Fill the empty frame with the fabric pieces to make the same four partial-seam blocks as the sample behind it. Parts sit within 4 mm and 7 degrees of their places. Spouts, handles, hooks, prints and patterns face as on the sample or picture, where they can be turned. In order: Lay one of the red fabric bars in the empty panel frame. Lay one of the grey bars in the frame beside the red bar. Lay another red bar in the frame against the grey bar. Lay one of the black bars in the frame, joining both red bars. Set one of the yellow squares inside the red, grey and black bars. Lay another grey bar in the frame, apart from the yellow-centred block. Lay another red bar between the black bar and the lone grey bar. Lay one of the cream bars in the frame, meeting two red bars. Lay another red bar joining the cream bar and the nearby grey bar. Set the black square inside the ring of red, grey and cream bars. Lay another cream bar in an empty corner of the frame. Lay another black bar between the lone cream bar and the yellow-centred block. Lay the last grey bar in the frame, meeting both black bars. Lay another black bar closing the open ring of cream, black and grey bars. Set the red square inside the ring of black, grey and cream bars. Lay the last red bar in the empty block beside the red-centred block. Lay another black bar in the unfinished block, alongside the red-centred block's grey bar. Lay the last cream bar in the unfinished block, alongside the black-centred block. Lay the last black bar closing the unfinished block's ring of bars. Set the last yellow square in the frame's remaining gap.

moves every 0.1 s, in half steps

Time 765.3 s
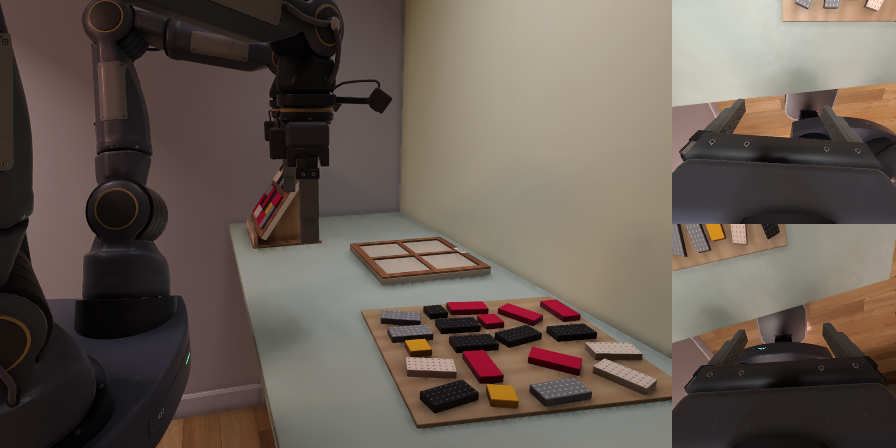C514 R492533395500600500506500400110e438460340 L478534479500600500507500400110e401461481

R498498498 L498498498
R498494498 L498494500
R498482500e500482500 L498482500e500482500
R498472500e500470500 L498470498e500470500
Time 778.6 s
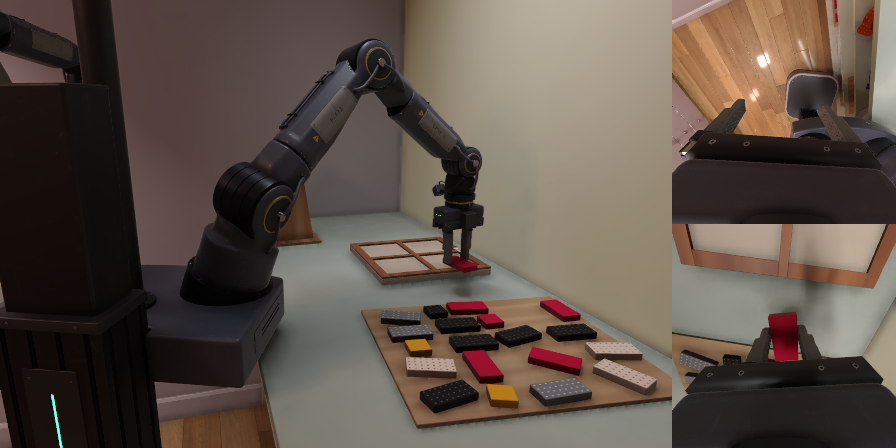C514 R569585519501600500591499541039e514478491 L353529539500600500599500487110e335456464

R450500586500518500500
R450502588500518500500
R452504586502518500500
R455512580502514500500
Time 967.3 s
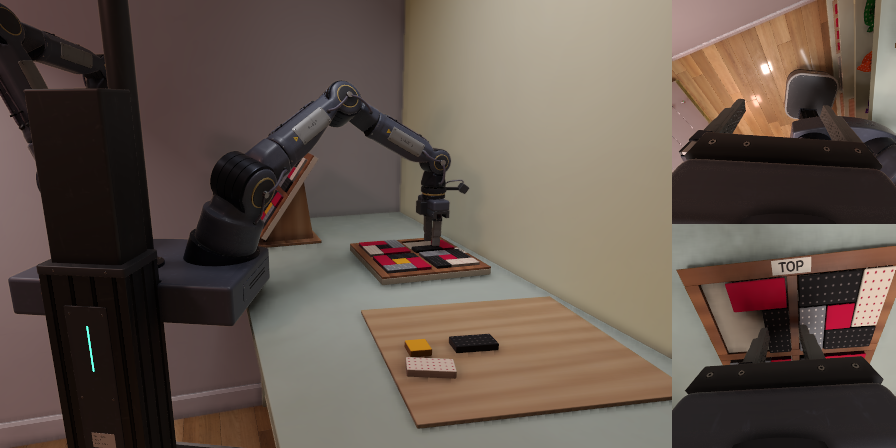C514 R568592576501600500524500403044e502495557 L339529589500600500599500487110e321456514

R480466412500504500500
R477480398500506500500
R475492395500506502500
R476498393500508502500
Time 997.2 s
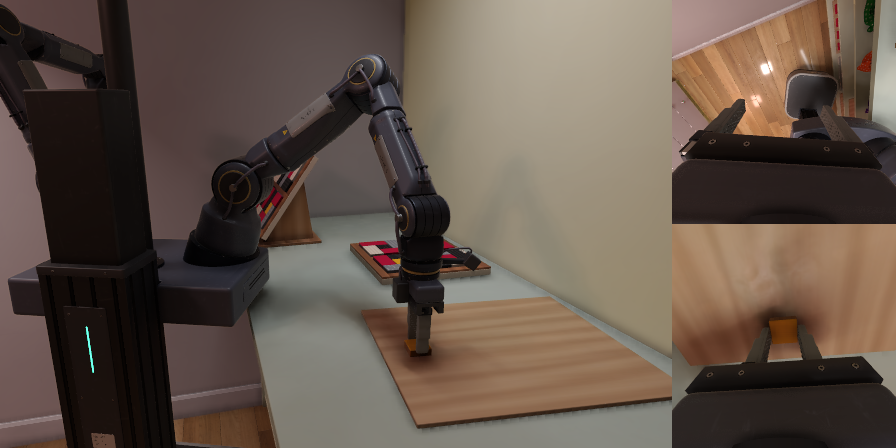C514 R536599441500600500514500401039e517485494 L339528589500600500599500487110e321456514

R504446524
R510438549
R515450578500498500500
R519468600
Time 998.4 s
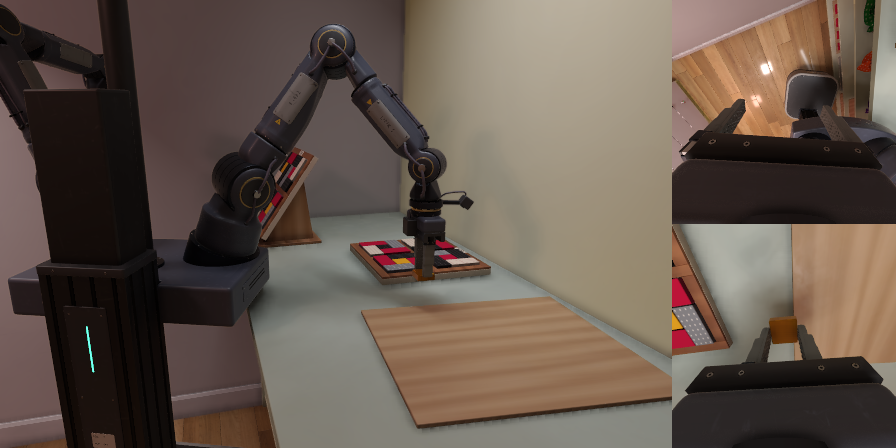C514 R547585496500600500518500402039e499468519 L339528589500600500599500487110e321456514

R524500613500498500500
R522498610
R522498610502496498500
R522498608
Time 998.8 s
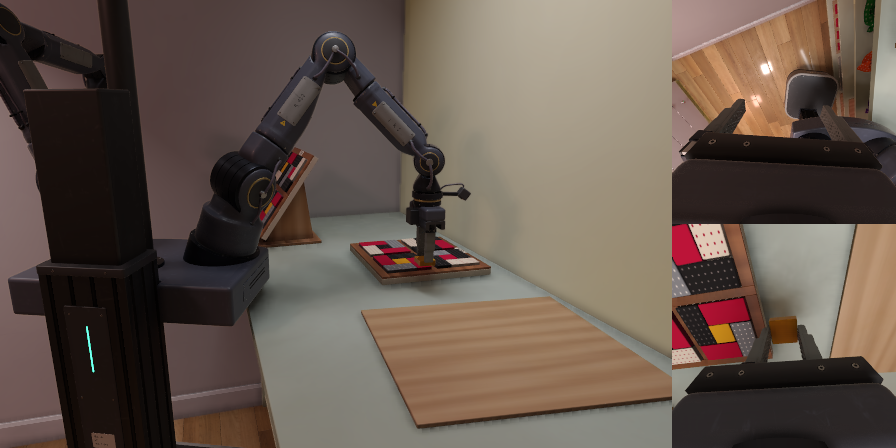C514 R553585522500600500520500402039e498471529 L339528589500600500599500487110e321456514

R522498610
R524498611500498500500
R522500610500496500500
R522500610e501538558
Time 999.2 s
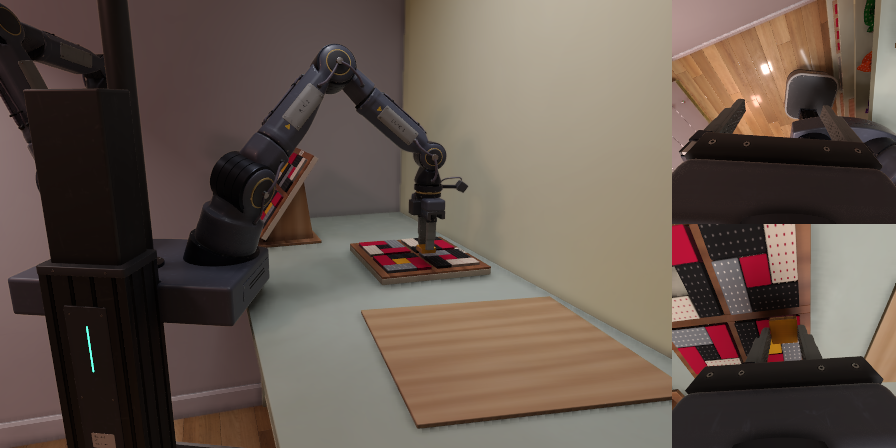C514 R558585546500600499521499402039e498476540 L339529589500600500599500487110e321456514

R522498608502498500500e501542556
R522498606502498500500
R522500610
R522504606500498498500
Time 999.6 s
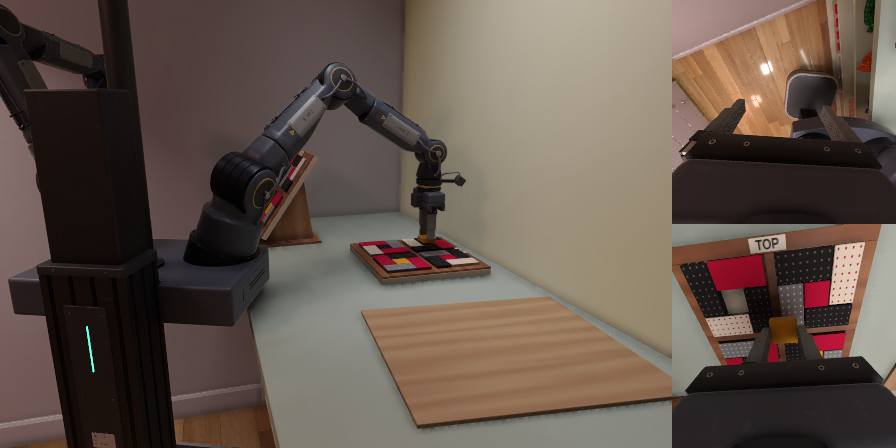C514 R562585567500600500523500403039e499486551 L339528589500600500599500487110e321456514

R521514600
R516522584502498500500
R511522551
R504518520
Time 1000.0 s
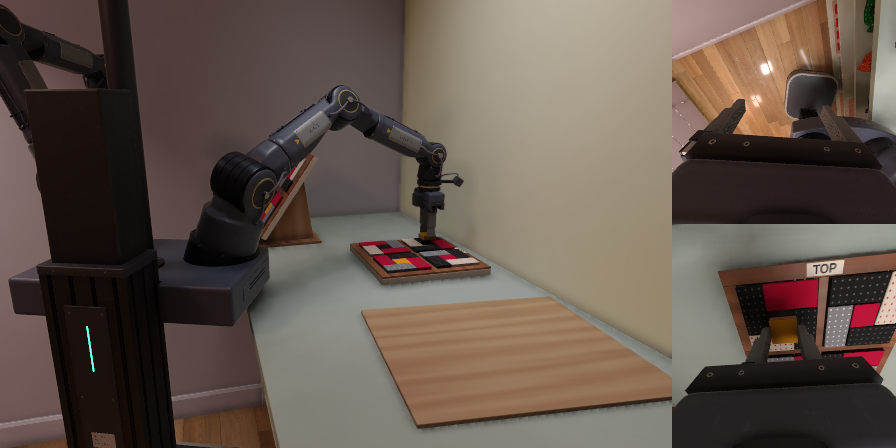C514 R567589588500600500524500403039e502498559 L339529589500600500599500487110e321456514

R502510504
R500502500
hold
hold
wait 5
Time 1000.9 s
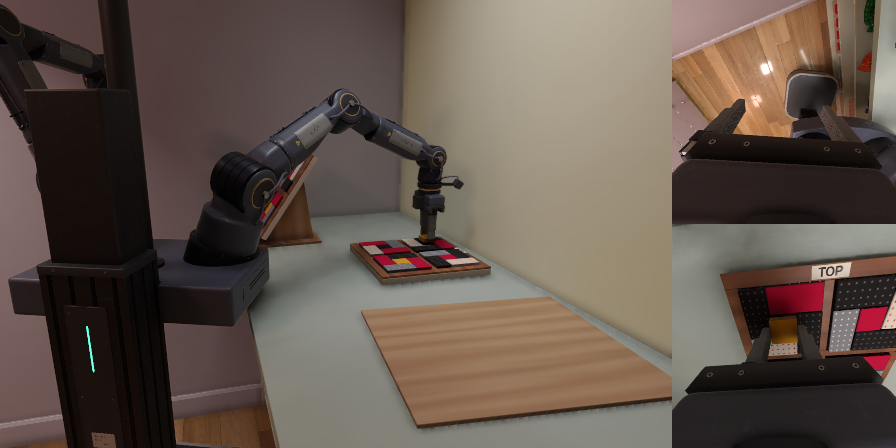C514 R567591589500600500524500403039e502500559 L339528589500600500599500487110e321456514

R498504498
R498508498
R498510498
R500508498
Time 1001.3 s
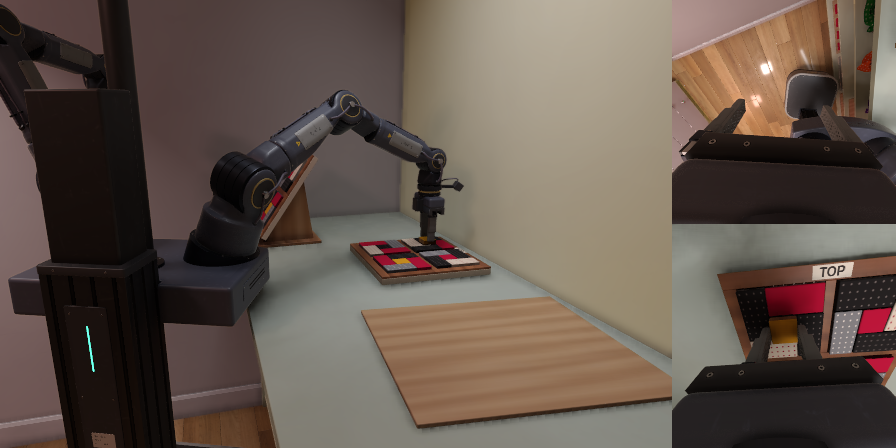C514 R567593589500600500524500403039e503500559 L339528589500600500599500487110e321456514

R498510498
R498508498
R498508498
R500506498
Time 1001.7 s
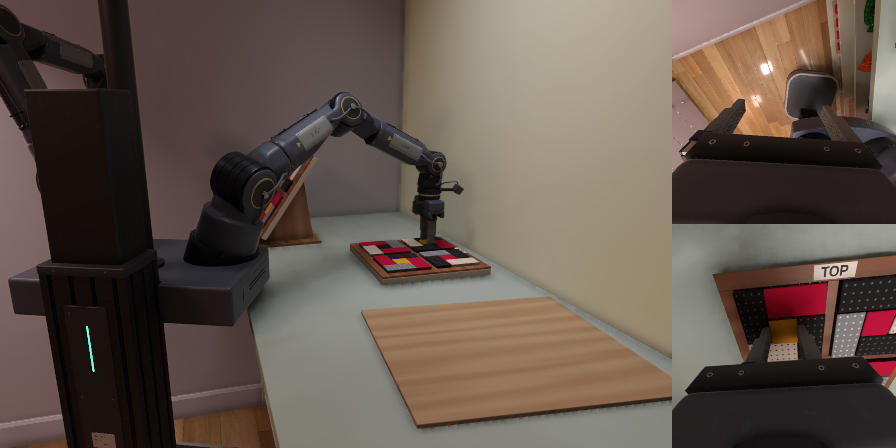C514 R567595589500600500524500403039e503502560 L339528589500600500599500487110e321456514

hold
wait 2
R498498500500500500510
R498498500500500500505
hold
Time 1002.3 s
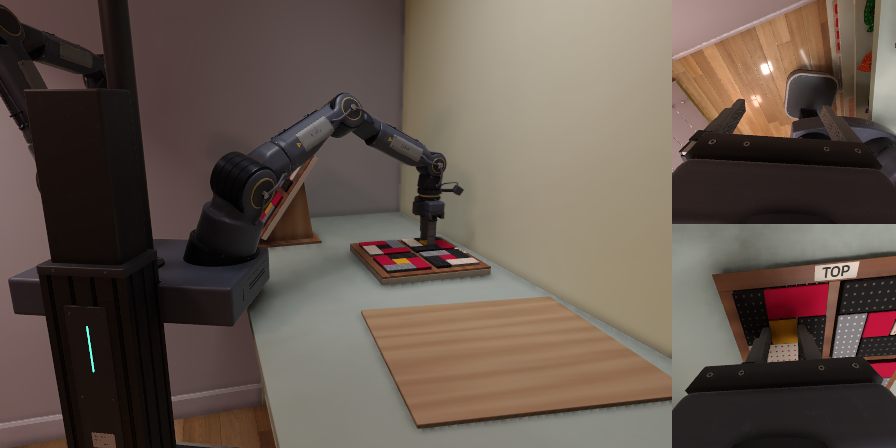C514 R567595589500600500524500403039e503502560 L339528589500600500599500487110e321456514

hold
hold
hold
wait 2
R498482498
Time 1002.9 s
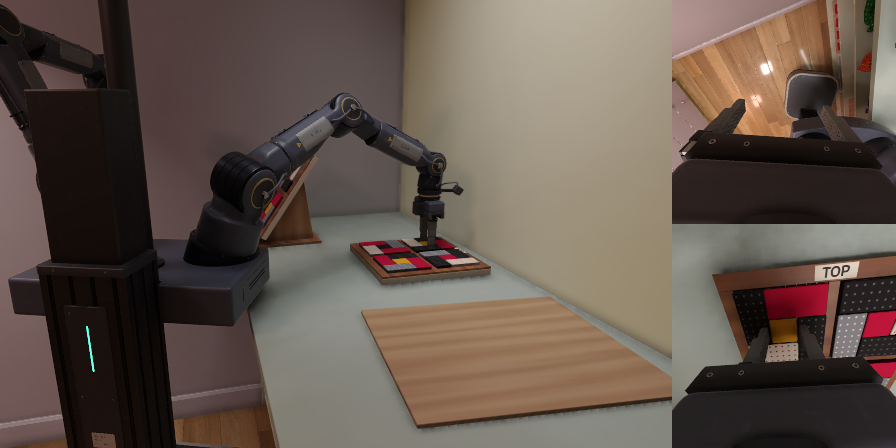C514 R567595589500600500524500403044e503502560 L339528589500600500599500487110e321456514

R498464496
R497440486
R497426470
R497428445
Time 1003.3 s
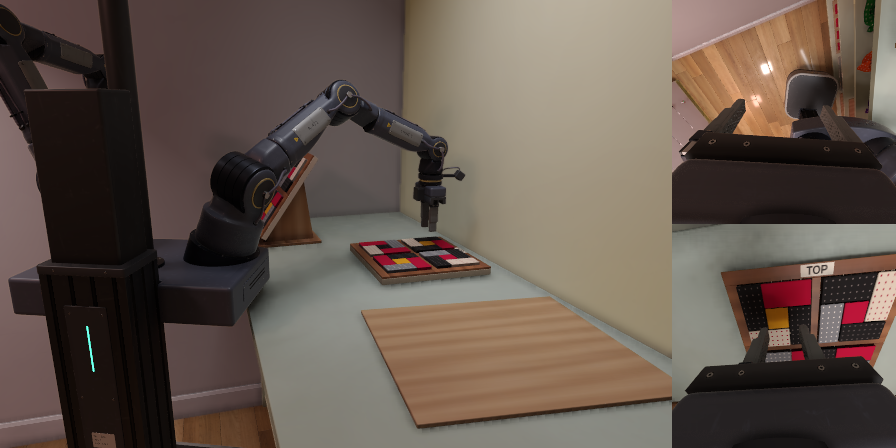C514 R567582584500600500524500403044e501494557 L339528589500600500599500487110e321456514

R495444421e483442466
R494456407
R495466401
R495472399
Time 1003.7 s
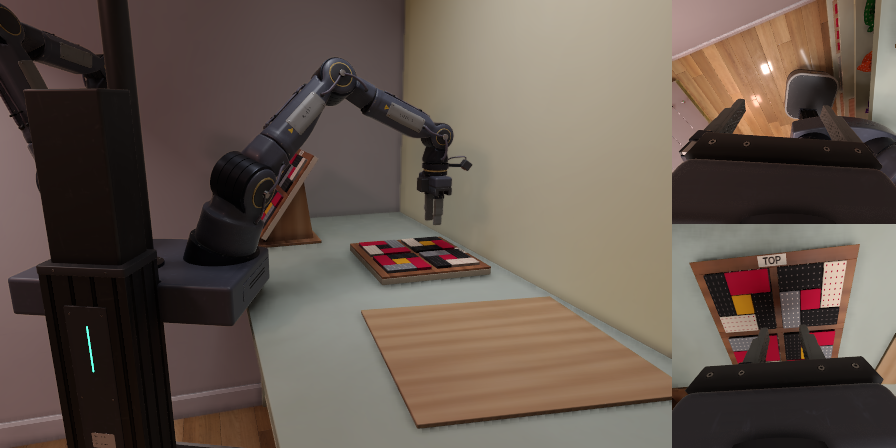C514 R566574565500600501524500403044e498482548 L339529589500600500599500487110e321456514

R493472397
R493472399
R495470397
R495472401
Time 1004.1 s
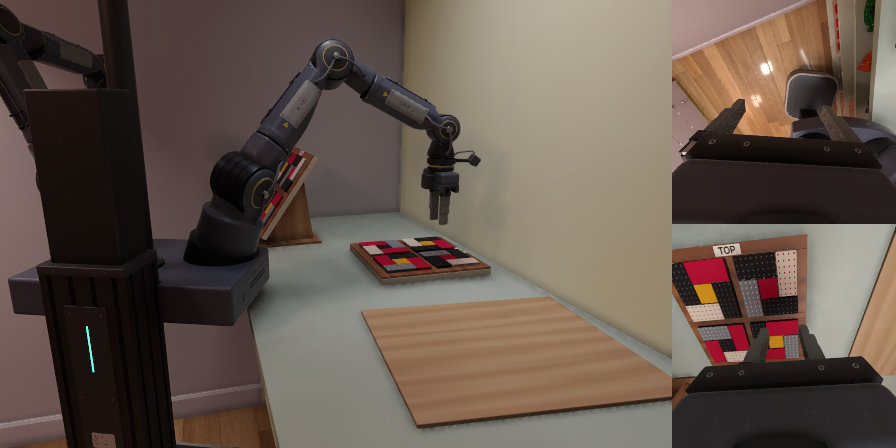C514 R565568543500600501524501403044e497473536 L339528589500600500599500487110e321456514

R495472399
R495474405
R496476415
R496482437
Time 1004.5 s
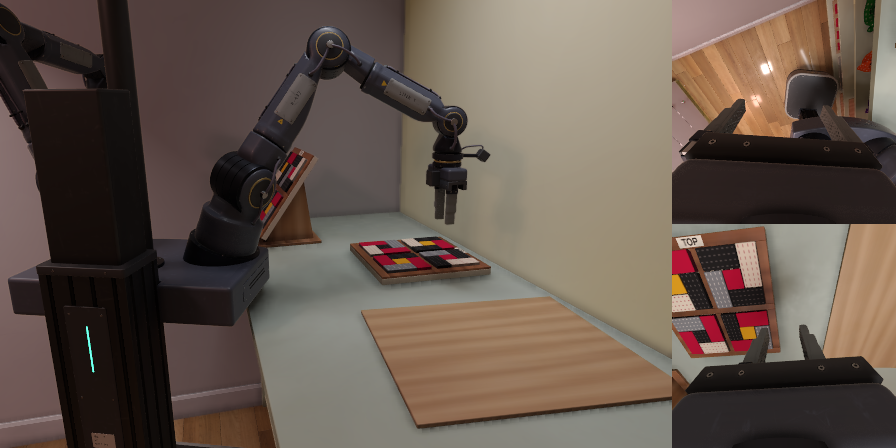C514 R564563524500600501524501403044e496468526 L339528589500600500599500487110e321456514

R497488462
R498494482
hold
hold
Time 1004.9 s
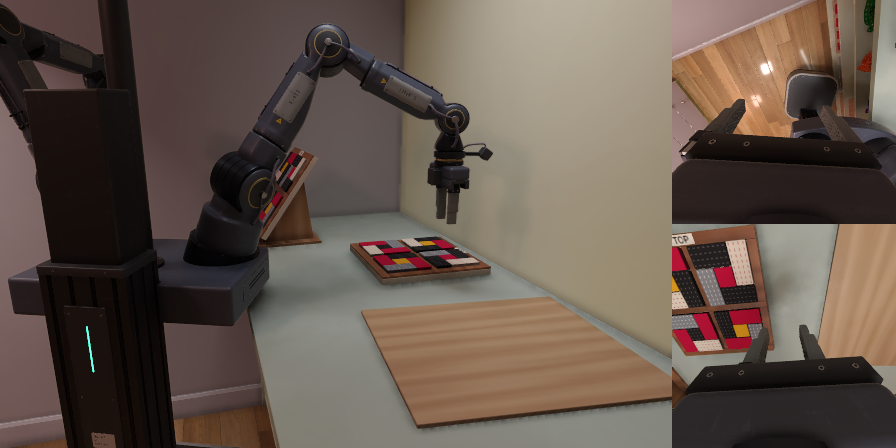C514 R564562521500600500524500403044e495467524 L339528589500600500599500487110e321456514

hold
hold
hold
hold
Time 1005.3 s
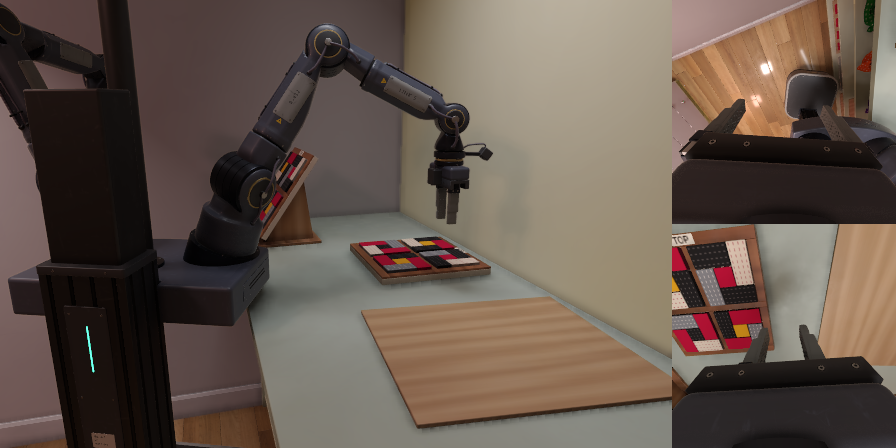C514 R564562521500600500524500403044e495467524 L339528589500600500599500487110e321456514

hold
